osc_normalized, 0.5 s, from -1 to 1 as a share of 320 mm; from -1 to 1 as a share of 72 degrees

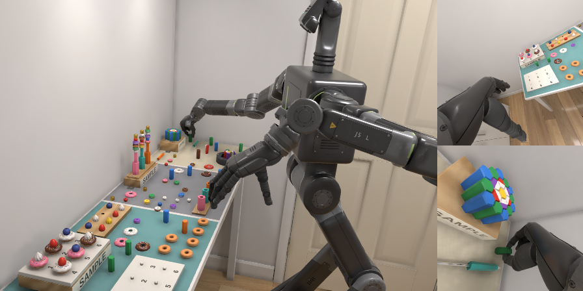R 361 -807 842, -26 -37 -89, 82 -57 0, 4, tips 15 33 125, 16 60 126, 6 44 74, -10 41 65, -22 39 59. L 276 438 1113, 0 0 -100, -100 0 0, 96, tips 15 12 123, 21 -106 124, 4 -106 125, -13 -107 122, -28 -104 102. Base. Camera 409 1195 1503, -9 -94 -33, -99 7 7

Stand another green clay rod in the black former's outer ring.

[0.000, 0.001, 0.022, 0.000, 0.000, 0.000, 1.00, -0.002, 0.015, -0.005, 0.000, -0.010, -0.003, 0.000, 0.001, -0.011, 0.000, 0.000, -0.014, 0.004, 0.003, -0.013, 0.000, 0.000, 0.000, 0.000, 0.000, 0.000, -1.00, 0.000, 0.000, 0.000, 0.000, 0.000, 0.000, 0.000, 0.000, 0.000, 0.000, 0.000, 0.000, 0.000, 0.000, 0.000, 0.000, 0.000, 0.000]
